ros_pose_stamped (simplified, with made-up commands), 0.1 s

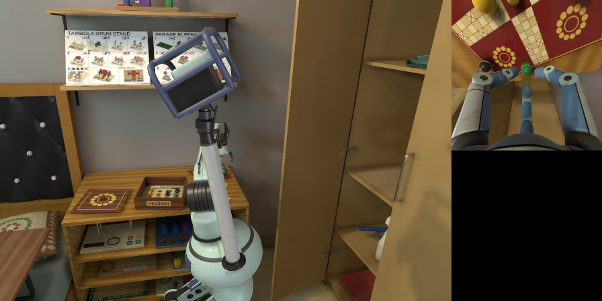R -256 -673 52, -12 1 -99, -62 -78 7, 32, tips 0 -24 146, 21 12 146, -21 12 146. Base. Camera 86 1085 858, -18 -91 -36, -98 19 1
pose: {position: {x: -0.2563, y: -0.6730, z: 0.0524}, orientation: {x: 0.942, y: -0.329, z: -0.059, w: 0.014}}
gripper: {position: 0.0318}
thumb: {thumb_x: 0.0000, thumb_y: -0.0242, thumb_z: 0.1464}
index: {index_x: 0.0207, index_y: 0.0118, index_z: 0.1460}
middle: {middle_x: -0.0206, middle_y: 0.0118, middle_z: 0.1462}
base: {forward: 0.0000, left: 0.0000, turn_left: 0.000}

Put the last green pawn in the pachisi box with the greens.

pose: {position: {x: -0.2564, y: -0.6730, z: 0.0530}, orientation: {x: 0.942, y: -0.329, z: -0.059, w: 0.014}}
gripper: {position: 0.0316}
index: {index_x: 0.0208, index_y: 0.0118, index_z: 0.1460}
middle: {middle_x: -0.0206, middle_y: 0.0119, middle_z: 0.1462}
base: {forward: 0.0001, left: 0.0000, turn_left: 0.000}
